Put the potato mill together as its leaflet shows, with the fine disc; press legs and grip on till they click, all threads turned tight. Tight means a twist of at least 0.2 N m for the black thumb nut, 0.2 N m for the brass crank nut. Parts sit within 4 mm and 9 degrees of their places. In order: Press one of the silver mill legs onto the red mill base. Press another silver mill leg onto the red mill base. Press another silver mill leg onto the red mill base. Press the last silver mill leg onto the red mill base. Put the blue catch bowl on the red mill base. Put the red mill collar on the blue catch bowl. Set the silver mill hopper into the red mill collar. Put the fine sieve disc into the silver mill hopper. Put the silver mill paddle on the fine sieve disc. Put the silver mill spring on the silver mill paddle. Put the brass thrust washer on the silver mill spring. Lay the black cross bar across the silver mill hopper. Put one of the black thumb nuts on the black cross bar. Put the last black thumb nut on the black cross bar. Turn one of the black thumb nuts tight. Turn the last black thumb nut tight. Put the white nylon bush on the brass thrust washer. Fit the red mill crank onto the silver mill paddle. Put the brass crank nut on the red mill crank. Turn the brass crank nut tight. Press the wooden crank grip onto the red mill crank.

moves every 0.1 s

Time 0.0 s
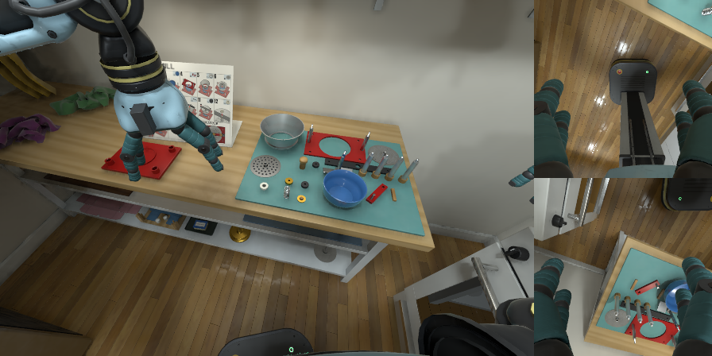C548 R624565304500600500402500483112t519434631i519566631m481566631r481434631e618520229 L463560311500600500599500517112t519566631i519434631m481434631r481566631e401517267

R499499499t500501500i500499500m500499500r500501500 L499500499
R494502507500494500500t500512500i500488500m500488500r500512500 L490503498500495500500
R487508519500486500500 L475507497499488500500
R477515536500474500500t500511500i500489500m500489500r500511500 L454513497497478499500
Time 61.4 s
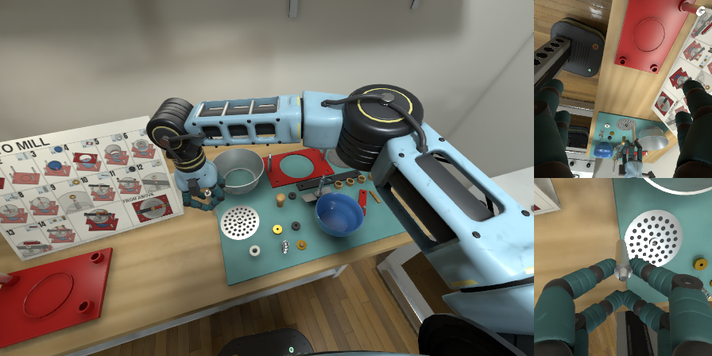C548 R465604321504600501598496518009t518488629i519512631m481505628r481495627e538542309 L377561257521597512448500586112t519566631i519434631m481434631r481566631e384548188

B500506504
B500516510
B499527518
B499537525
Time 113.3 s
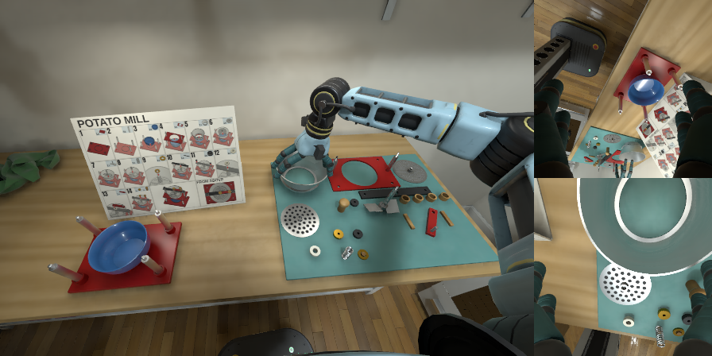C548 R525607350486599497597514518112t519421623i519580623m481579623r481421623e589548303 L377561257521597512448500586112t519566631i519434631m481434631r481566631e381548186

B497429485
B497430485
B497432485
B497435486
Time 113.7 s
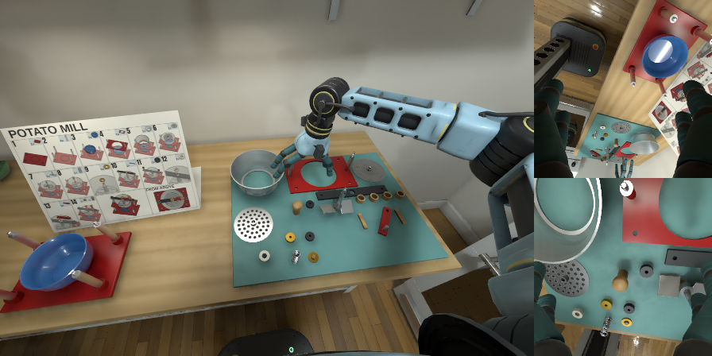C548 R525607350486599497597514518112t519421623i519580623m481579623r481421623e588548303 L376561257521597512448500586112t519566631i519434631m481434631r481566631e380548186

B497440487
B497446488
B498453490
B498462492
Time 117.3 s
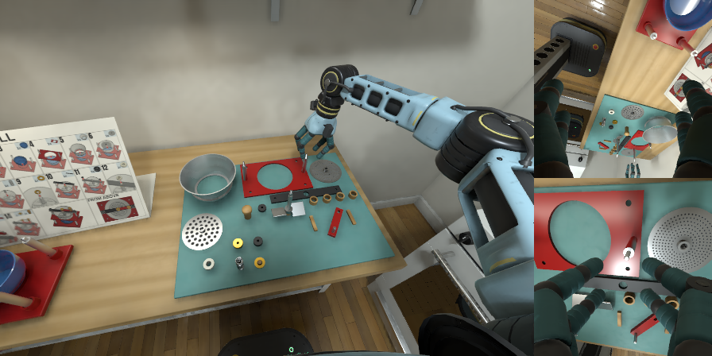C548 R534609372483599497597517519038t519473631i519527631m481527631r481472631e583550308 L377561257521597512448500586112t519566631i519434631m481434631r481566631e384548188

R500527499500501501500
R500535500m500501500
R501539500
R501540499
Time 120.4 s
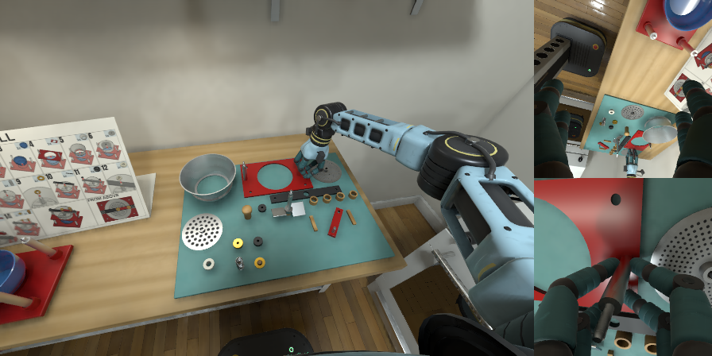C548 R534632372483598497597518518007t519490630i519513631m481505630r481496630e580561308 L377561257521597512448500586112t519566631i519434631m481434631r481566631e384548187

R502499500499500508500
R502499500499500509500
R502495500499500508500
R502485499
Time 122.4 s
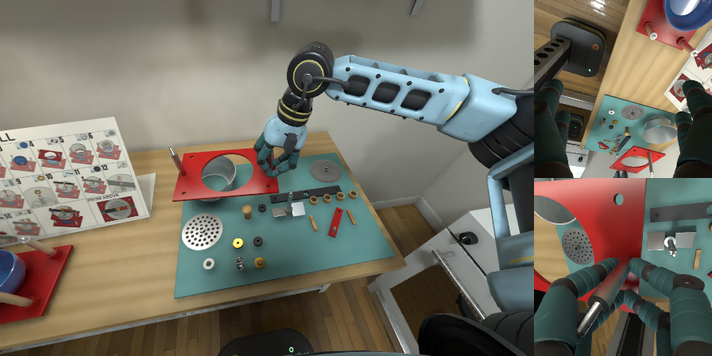C548 R501586330473596498596527509008t519490631i519513630m481505630r481496630e588541306 L377561257521597512448500586112t519566631i519434631m481434631r481566631e384548188

R459526444499503502500e477503510
R464523450e478501509
R471519459500502503500e478504508
R479515470500502503500e483505506
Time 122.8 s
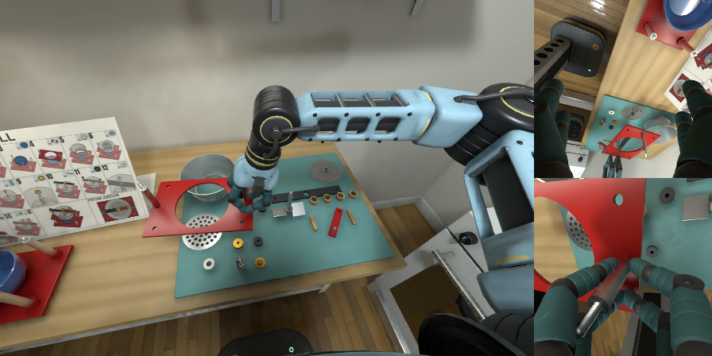C548 R488595313473596499596527506007t519490631i519513630m481505630r481496630e579541309 L377561257521597512448500586112t519566631i519434631m481434631r481566631e384548188

R487511480e489503503
Re495501501
hold
hold
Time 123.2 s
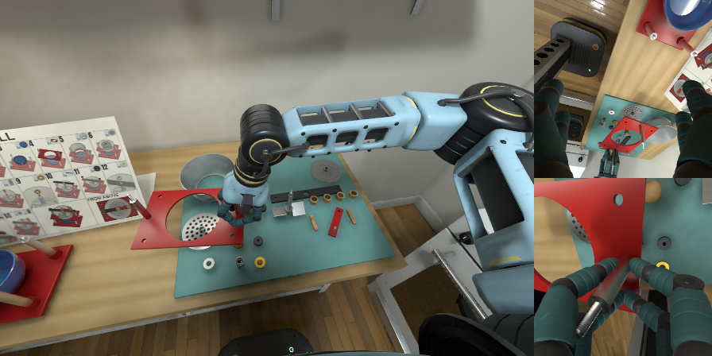C548 R484598308473596499596527505008t519490631i519513630m481505630r481496630e576541310 L377561257521597512448500586112t519566631i519434631m481434631r481566631e384548188

hold
hold
R501498499500500503500 B500501500
B500506501
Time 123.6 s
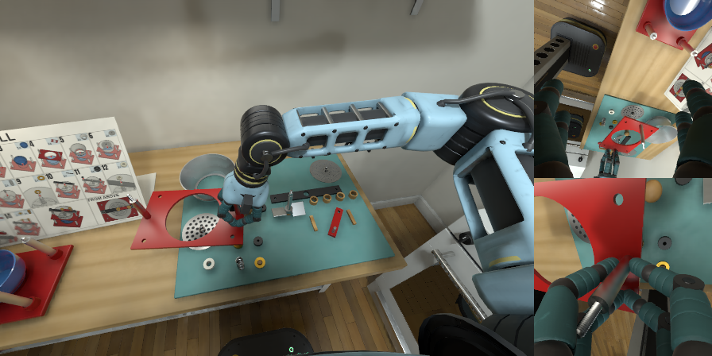C548 R484598308472596499596528505007t519490631i519513630m481505630r481496630e576542310 L377561257521597512448500586112t519566631i519434631m481434631r481566631e384548188

B500514503
B501523505
B501530506
B501537507
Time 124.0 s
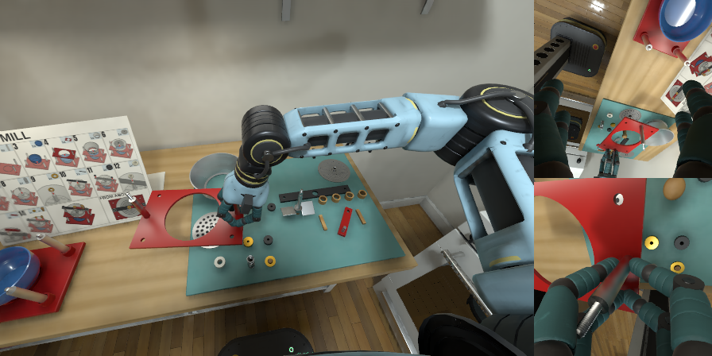C548 R484598308471596498596529505007t519490631i519513630m481505630r481496630e573542310 L376560257520597512448500586112t519566631i519434631m481434631r481566631e381548187

B501543508
B501549510
B501553511
B501557511
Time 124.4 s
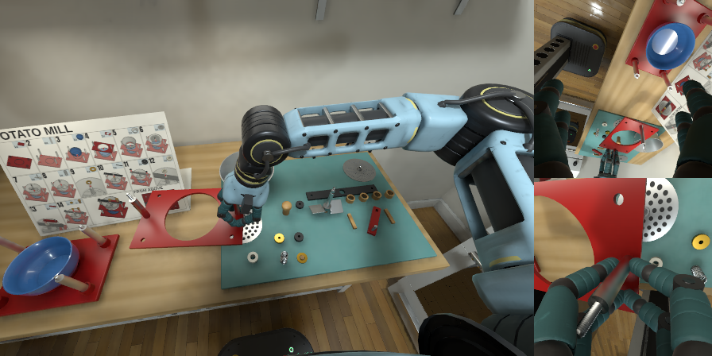C548 R484598308471596498596529505007t519490631i519513630m481505630r481496630e576542310 L376561257521597512448500586112t519566631i519434631m481434631r481566631e383548188

Rt500531479i500459470 B501561512
B501563513
B501564513
B501563512
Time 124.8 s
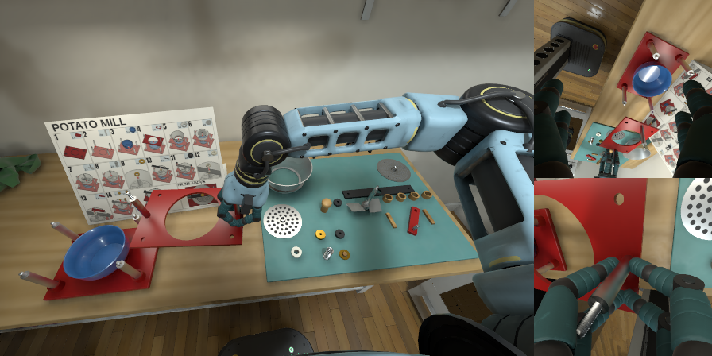C548 R484598308472596498596528505007t519490631i519513630m481505630r481496630e576542310 L377561257521597512448500586112t519566631i519434631m481434631r481566631e384548188

B501562512
B501560512
B501557511
B501553510
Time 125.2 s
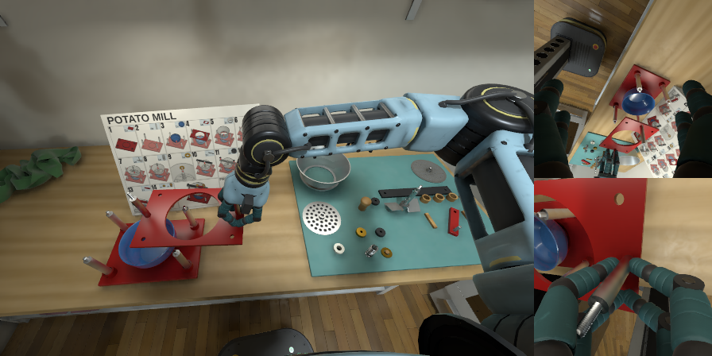C548 R484598308472596498596528505007t519490631i519513630m481505630r481496630e577542310 L377561257521597512449500586112t519566631i519434631m481434631r481566631e384548188

B501548510
B501542509
B501535507
B501528505
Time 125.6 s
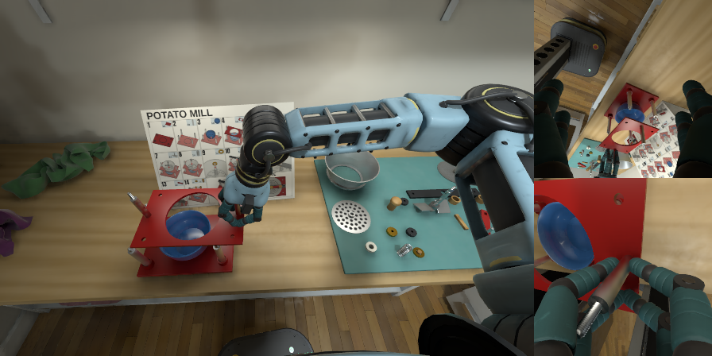C548 R485598308472596498596528505007t519490631i519513630m481505630r481496630e576542310 L377561257521597512449500586112t519566631i519434631m481434631r481566631e383548187

B500520504
B500512503
hold
hold
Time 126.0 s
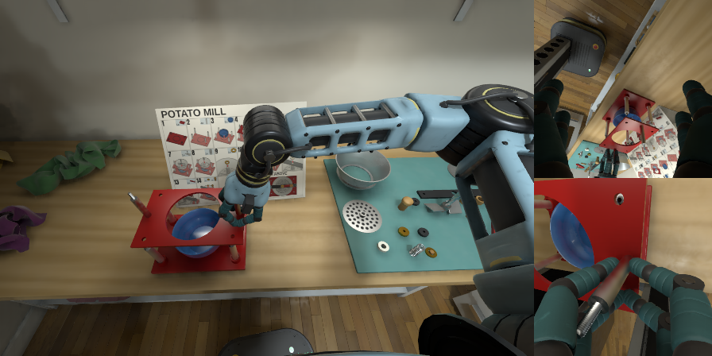C548 R485598308472596498596528505007t519490631i519513630m481505630r481496630e578542310 L377561257521597512449500586112t519566631i519434631m481434631r481566631e385548188

hold
hold
hold
hold
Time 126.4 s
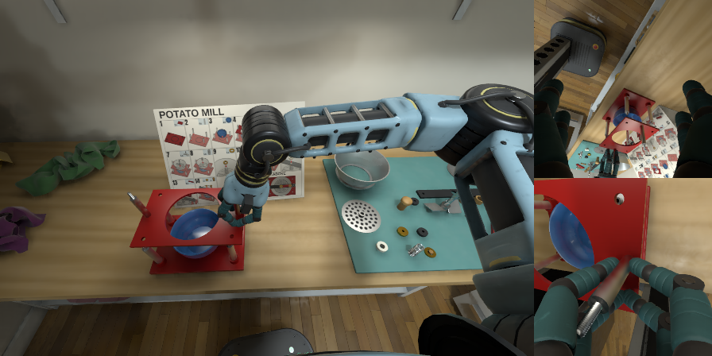C548 R484598308472596498596528505007t519490631i519513630m481505630r481496630e576542310 L377561257521597512448500586112t519566631i519434631m481434631r481566631e384548188

hold
hold
R502499499
R497504499500499503500t499531479i501459471
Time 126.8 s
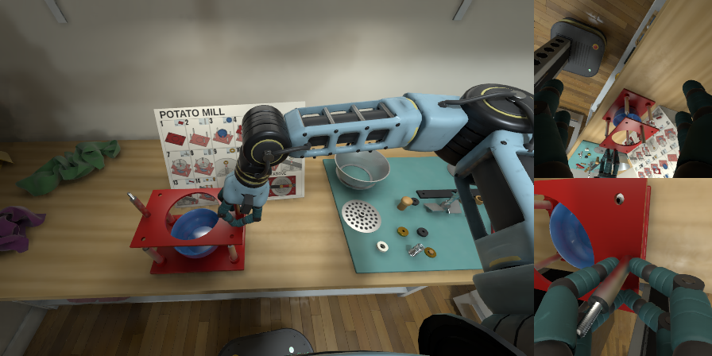C548 R484598308472596498596528505007t519490631i519513630m481505630r481496630e577542310 L377561257521597512448500586112t519566631i519434631m481434631r481566631e384548188

R493509500500498504500
R494510500
R498509500
R501506499500500502500
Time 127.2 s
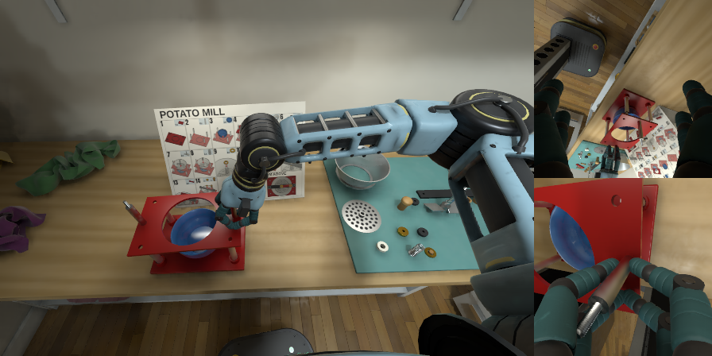C548 R482601308470595497595530506008t518490631i519513630m481505630r481496630e575544310 L377561257521597512448500586112t519566631i519434631m481434631r481566631e384548188

R502506499
R501505499
R501504499
R501503499
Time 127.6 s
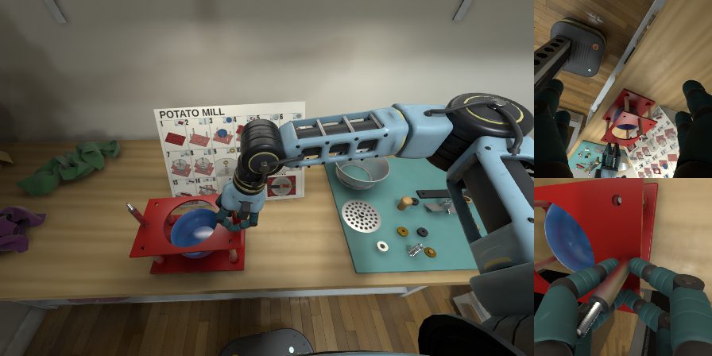C548 R482604308470595497595530506008t518490631i519513630m481505630r481496630e575545311 L377561257521597512448500586112t519566631i519434631m481434631r481566631e384548188

R501502499
R502503499
R501505499
R501506499
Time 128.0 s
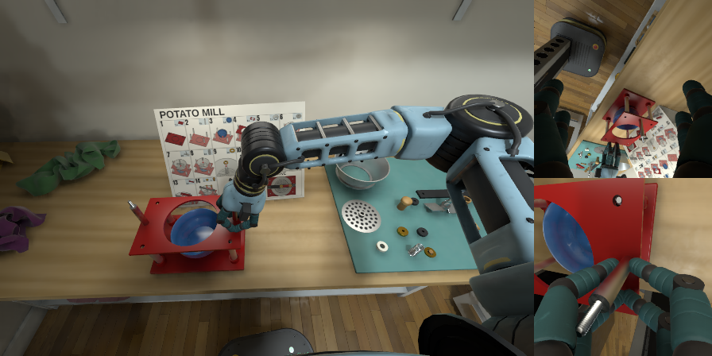C548 R482605308469595497595531506007t518490631i519513630m481505630r481496630e575546311 L377561257521597512448500586112t519566631i519434631m481434631r481566631e384548188

R501506499
R501505498
hold
hold
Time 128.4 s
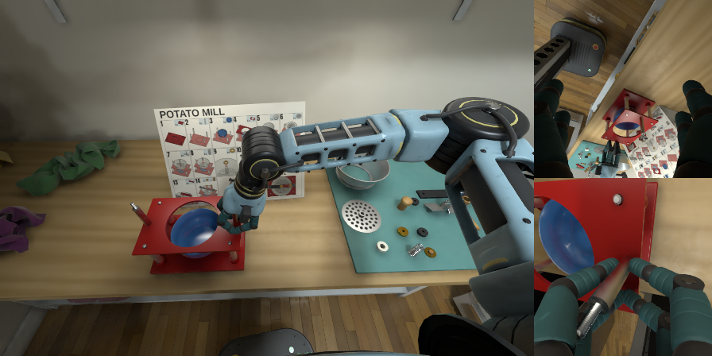C548 R482607308469595497595531506007t518490631i519513630m481505630r481496630e575547311 L377561257521597512448500586112t519566631i519434631m481434631r481566631e384548188

hold
R501500499500500500500t500525485i500467481m500469478r500531477
R501499499t500509496i500488495m500488494r500512494
R501498499t500499500i500501500m500501500r500499500
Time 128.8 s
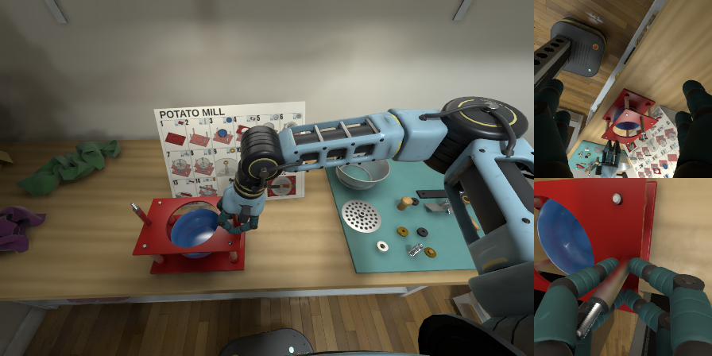C548 R482607308471596497595530506008t518489631i519513630m481506630r481496630e575547311 L377561257521597512448500586112t519566631i519434631m481434631r481566631e384548188

R501495499t500497500i500503500m500503500r500497500
R501482499t500496500i500505500m500505500r500495500
R501467499t500485499i500516500m500517500r500482500
R501452499r500482501
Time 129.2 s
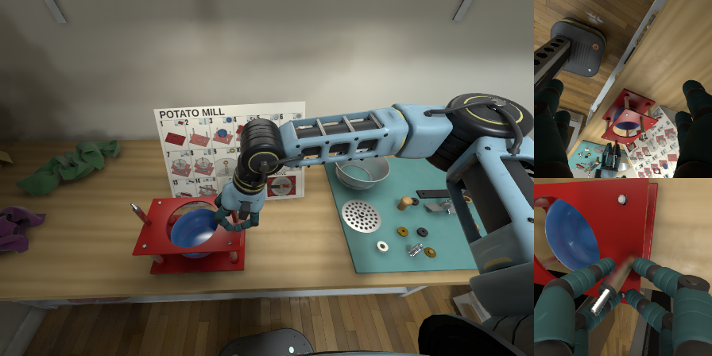C548 R482602308470595497595530506021t518483631i519520631m481512630r481489631e575545310 L377561257521597512449500586112t519566631i519434631m481434631r481566631e384548188

R501443499t500491500i500508501m500514501
R503436501i500500501
R508437504500502499500i500497500
R526454515500509497500r500498500e517477490
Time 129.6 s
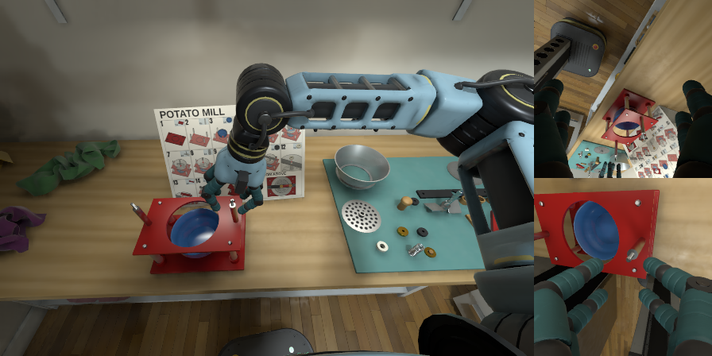C548 R483581309470595498595530505038t518474631i519527632m481525631r481475631e576536309 L377561257521597512448500586112t519566631i519434631m481434631r481566631e384548188

R545478527500517496500
R560502537499523495500
R566518541499526494500
R568526542498526493500
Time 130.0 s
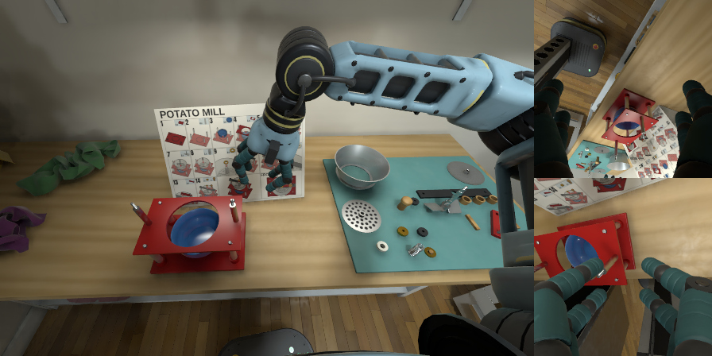C548 R500578320474597503595526483036t518474631i519526631m481526631r481474631e588535304 L377561257521597512449500586112t519566631i519434631m481434631r481566631e384548188

R567529543498526493500
R567530542498526493500
R567530542498526493500
R568530542498527494500
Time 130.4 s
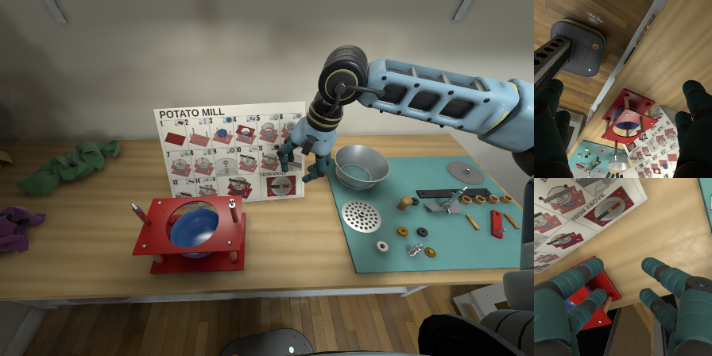C548 R522588335483598507587518454036t518474631i519526631m481526631r481474631e600540298 L376561257521597512448500586112t519566631i519434631m481434631r481566631e384548188

R568530543497527494500e517508487
R568530543497526494500
R568530543496526494500
R568530543496526495500
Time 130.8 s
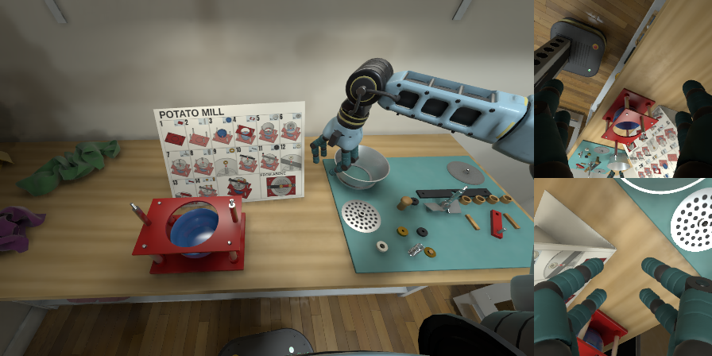C548 R544598351491599507569511429036t518474631i519526631m481526631r481474631e605543294 L376561257521597512448500586112t519566631i519434631m481434631r481566631e384548188

R568531543496526495500
R568530542496526495500
R566529541496526495500
R557525535497522496500
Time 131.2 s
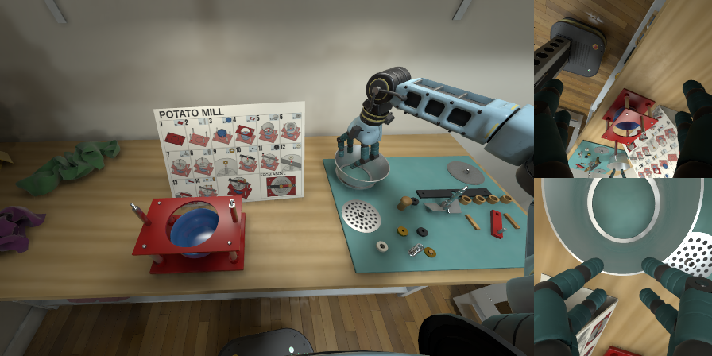C548 R567608366497600502545503411036t518474631i519526631m481526631r481474631e603547296 L376561257521597512448500586112t519566631i519434631m481434631r481566631e384548188

R544520527498517497500
R527512515499510498500
hold
hold
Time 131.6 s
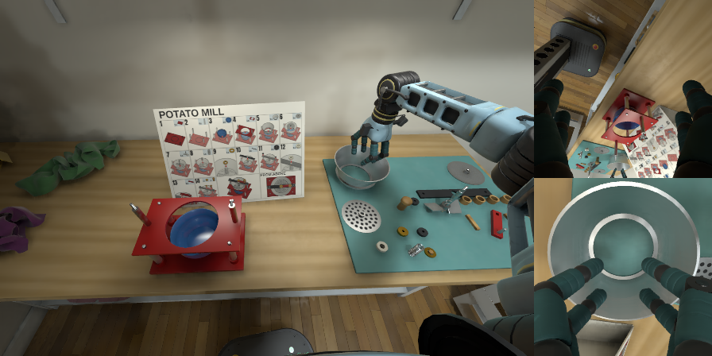C548 R578613373499600499531499405036t518474631i519526631m481526631r481474631e599549299 L376561257521597512448500586112t519566631i519434631m481434631r481566631e384548187

hold
hold
R501500500
hold
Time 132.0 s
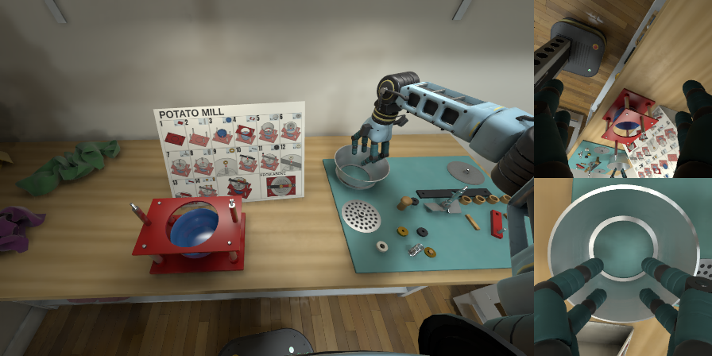C548 R579613373500600500531500405036t518474631i519526631m481526631r481474631e599550299 L376561257521597512448500586112t519566631i519434631m481434631r481566631e384548188

R500505500t500489500i500512500m500512500r500488500
R500514499501501500500t500488500
R500524499501501499500
R500531499
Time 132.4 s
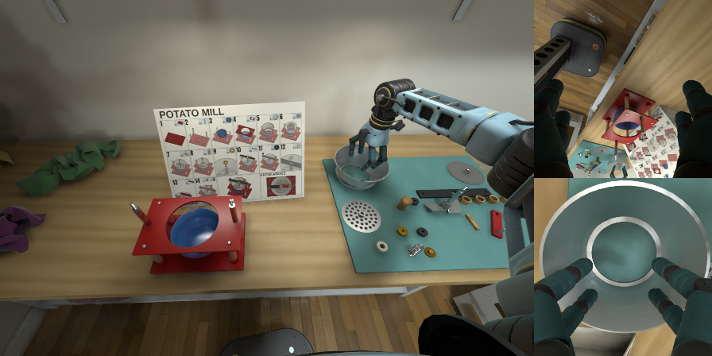C548 R578618373500600500530500405058t518462631i519536631m481536631r481463631e599551300 L376561257521597512448500586112t519566631i519434631m481434631r481566631e384548188

R500534499t500499500
R501535499
R501532499m500501500
R501525499
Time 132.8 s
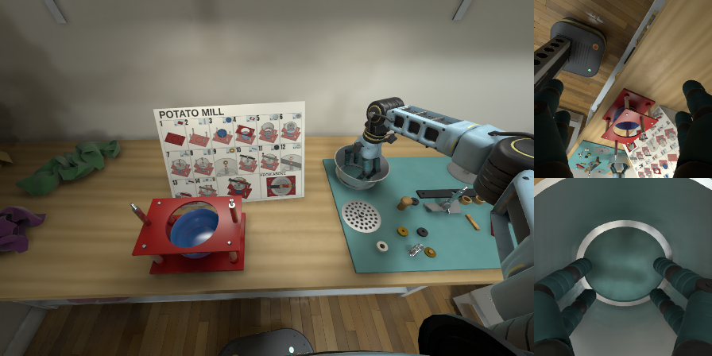C548 R578630373500600500530500405060t518462631i519537631m481537631r481462631e597556301 L376561257521597512448500586112t519566631i519434631m481434631r481566631e384548188

R500516499
hold
hold
hold
R501500499
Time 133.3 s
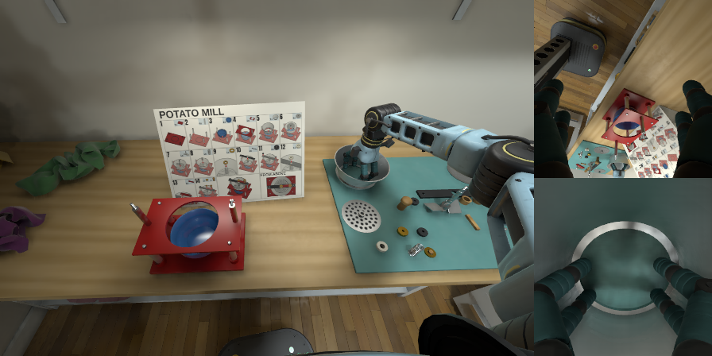C548 R578633373501600500530500405060t518462631i519537631m481538631r481462631e596558301 L376561257521597512448500586112t519566631i519434631m481434631r481566631e384548188

hold
R501500498500499500500t500488500i500512500m500512500r500488500
R500499498500498500500t500480500i500521500m500520500r500480500
R501499498500497500500i500519500
R501499498500497500500t500488499r500488499
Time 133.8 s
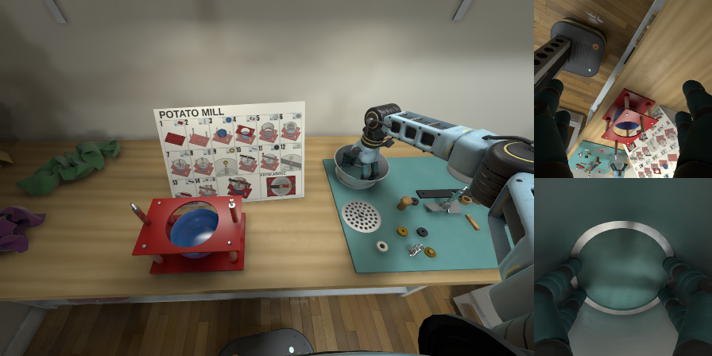C548 R578633373501600500532500405079t518452632i519547632m481547632r481451632e596557301 L376561257521597512448500586112t519566631i519434631m481434631r481566631e384548188

R501499499500497500500t500487498i500513498m500514498r500489498
R501500499501497500500t500486497i500516497m500516497r500488498
R500500499501496501500t500484496i500519496m500519496r500486497
R500500499501496501500t501482496i500521496m500521496r500484497
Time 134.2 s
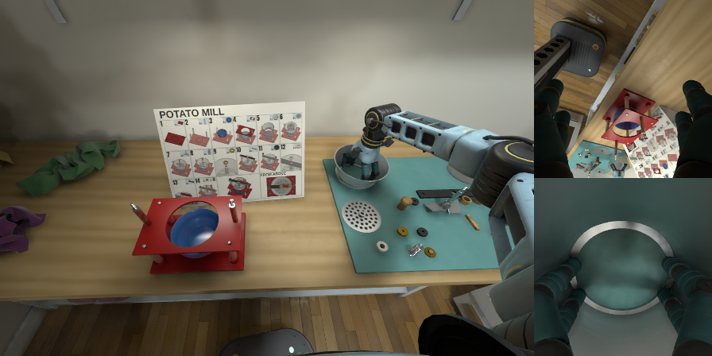C548 R578633373501600500535500406079t518451633i519546633m481546633r481451633e597557301 L376561257521597512448500586112t519566631i519434631m481434631r481566631e384548188

R501500499500496500500t501480495i500523495m500524494r500483496
R501500499500497500500t501479494i500525493m500526493r500481495
R501499500501497500500t501477493i500528492m500528492r500480494e499495502
R501498500t501475493i500530491m500531491r500478494e500495501
